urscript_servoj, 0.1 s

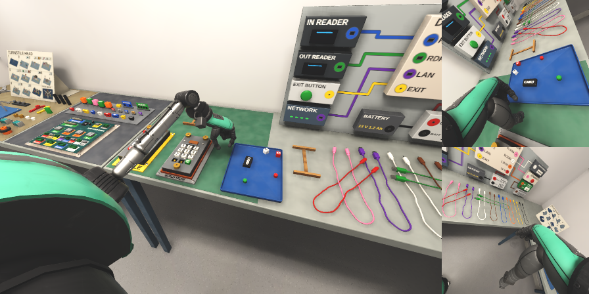R joints 118 106 -67 134 -89 103 -137, 289 -398 363, -1 1 -100, 94 -34 -1, 96, tips 15 -12 123, 21 106 124, 4 106 125, -13 107 122, -28 104 102. L joints 29 42 -7 89 66 -79 -35, 535 328 78, 1 -1 -100, -76 65 -2, 15, tips 15 -25 124, 15 -68 125, 6 -43 74, -9 -40 66, -21 -39 59. Torso joints 321. Base. Camera 96 47 505, 64 43 -64, 54 -84 -3
servoj([2.0582, 1.8533, -1.1708, 2.3342, -1.5519, 1.7986, -2.3886]) # right
rq_move(0) # right
set_thumb([0.015, -0.012, 0.123]) # right
set_index([0.021, 0.106, 0.124]) # right
set_middle([0.004, 0.106, 0.125]) # right
set_ring([-0.013, 0.107, 0.122]) # right
set_little([-0.028, 0.104, 0.102]) # right
servoj([0.5075, 0.7304, -0.1148, 1.5455, 1.1461, -1.3827, -0.6049]) # left
rq_move(214) # left
set_thumb([0.015, -0.025, 0.124]) # left
set_index([0.015, -0.068, 0.125]) # left
set_middle([0.006, -0.043, 0.074]) # left
set_ring([-0.009, -0.040, 0.066]) # left
set_little([-0.021, -0.039, 0.059]) # left
set_torso([0.321])
set_base([0.000, 0.000, 0.0000])

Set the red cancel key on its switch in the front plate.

servoj([2.0577, 1.8538, -1.1718, 2.3332, -1.5522, 1.7971, -2.3895]) # right
servoj([0.5739, 0.6152, -0.2271, 1.5672, 0.8858, -1.2896, -0.2716]) # left
rq_move(213) # left
set_index([0.015, -0.068, 0.126]) # left
set_middle([0.006, -0.043, 0.073]) # left
set_ring([-0.010, -0.040, 0.065]) # left
set_little([-0.021, -0.039, 0.060]) # left
set_base([0.000, 0.000, 0.0001])
